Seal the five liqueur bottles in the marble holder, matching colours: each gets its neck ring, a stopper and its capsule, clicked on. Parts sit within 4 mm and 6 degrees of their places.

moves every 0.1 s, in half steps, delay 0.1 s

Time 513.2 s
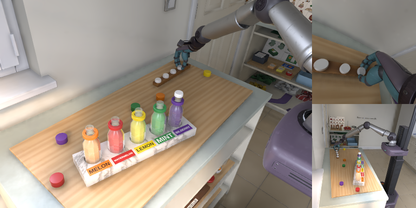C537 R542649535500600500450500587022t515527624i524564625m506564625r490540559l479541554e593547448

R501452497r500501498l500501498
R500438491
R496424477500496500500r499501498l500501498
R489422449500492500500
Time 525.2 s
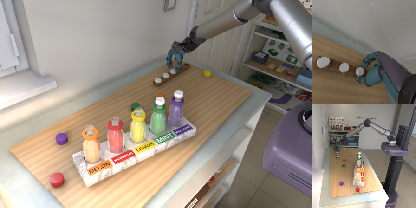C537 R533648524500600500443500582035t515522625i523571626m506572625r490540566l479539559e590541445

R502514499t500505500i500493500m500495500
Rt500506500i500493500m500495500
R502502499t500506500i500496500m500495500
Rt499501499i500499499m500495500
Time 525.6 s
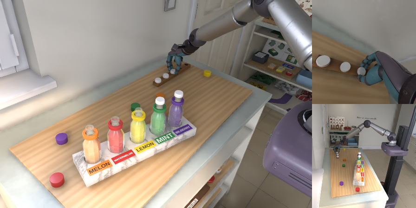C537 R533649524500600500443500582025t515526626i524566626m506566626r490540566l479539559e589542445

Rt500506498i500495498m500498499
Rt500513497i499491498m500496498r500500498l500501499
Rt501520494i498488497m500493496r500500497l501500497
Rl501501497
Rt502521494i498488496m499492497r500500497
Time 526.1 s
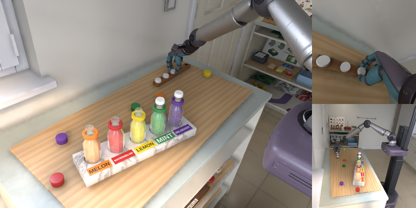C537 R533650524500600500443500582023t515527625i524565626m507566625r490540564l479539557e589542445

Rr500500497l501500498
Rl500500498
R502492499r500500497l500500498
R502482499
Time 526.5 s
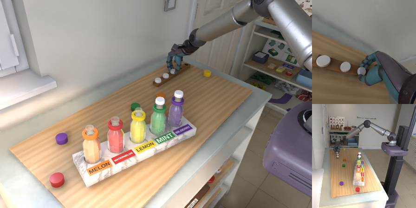C537 R533649524500600500443500582023t515527625i524565626m506565625r490540560l479540554e589542445

R502466499r500501497l500501498
R501450497
R499436489
R493426476500496500500r500501498l500501498
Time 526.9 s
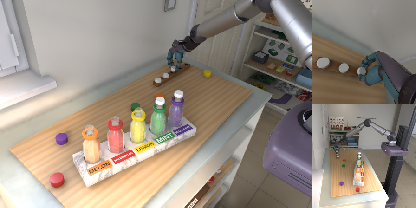C537 R533642523500600500443500582023t515527625i524564626m506565625r490541558l479541552e590537443

R485422449500492500500
R476426417500488500500
R470436390500484500500t503520494r499501499
R464448376500482500500
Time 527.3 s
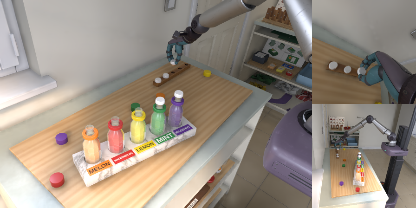C537 R529630512500600500438500578022t515528625i524564626m506565625r490542556l478542551e591524436

R463456369500482500500
R463460369500482500500
R463460369500482500500
R465462368499482498500
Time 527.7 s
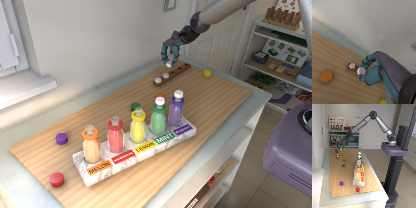C537 R522623490500600501430499571022t515528625i524564626m506565625r490543556l478542551e589511425

R465464368499480498500
R464464367500480500500
R463464369498480501500
R463464369498482501500
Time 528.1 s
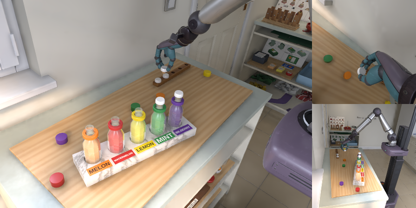C537 R516617467500600501422499563022t515528625i524564626m506565625r490543556l478542551e587501413

R463464369498482501500
R465464368500482500500
R464464367500480500500
R465466368499480498500
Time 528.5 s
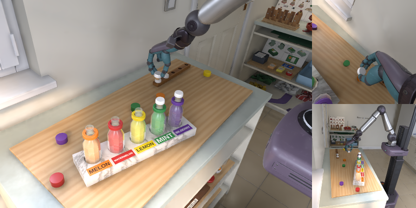C537 R509611445500600501416499554022t515528625i524564626m506565625r490543556l478542551e585495400

R465466368499482498500
R465468368500482500500
R463470369498482501500
R463474369498480501500
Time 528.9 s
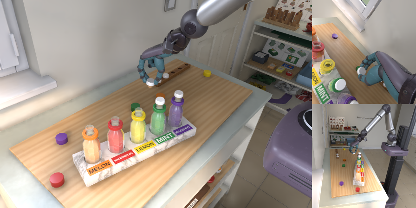C537 R502605422500600501410500544022t515528625i524564626m506565625r490543556l478542551e584490386

R467488381498482501500
R473506396500484500500
R482524423500490500500
R489532456500494500500
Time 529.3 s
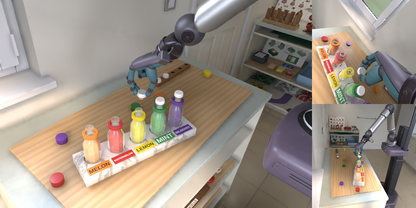C537 R497605405500600500407500536022t515528625i524564626m506565625r490543556l478542551e583489379

R496530481
hold
hold
R504500500
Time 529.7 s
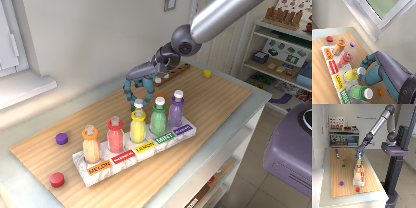C537 R495609401500600500406500534022t515528625i524564626m506565625r490543556l478542551e578491376

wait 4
R504498502
hold
hold
hold
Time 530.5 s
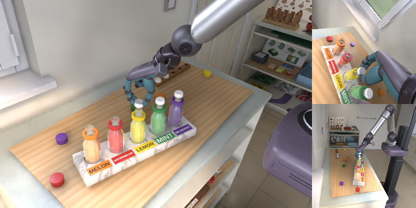C537 R496610401500600500406500534022t515528625i524564626m506565625r490543556l478542551e578491377

hold
R504502500
R505506502
R505510502
R503512501
R503512501
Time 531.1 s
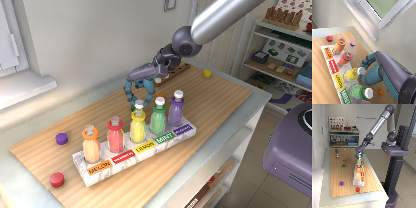C537 R496611401500600500406500534022t515528625i524564626m506565625r490543556l478542551e577492377

R502512499
R503512501
R503512501
R503510501
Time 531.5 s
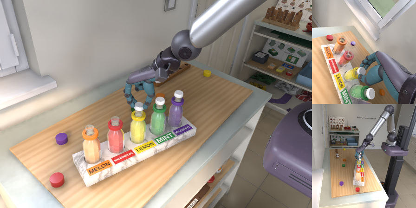C537 R496613401500600500406500534022t515528625i524564625m506565625r490543556l478542551e575493377

hold
hold
R504500500t503518495m500493498
R504498500t501508498i499495499m500497499
R504494500t500499500i500501500m500501500
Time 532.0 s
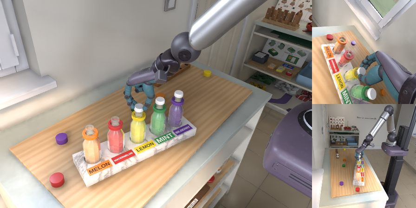C537 R496614401500600500406500534022t515527625i524564626m506565625r490543556l478542551e574493377

R503490501t500497500i500503500m500503500
R503480501t500496500i500504500m500504500
R501470502t500488500i500514500m500513500r500498502l500499501
R494472506t500490500i500512500m500510501r500498506l501498505
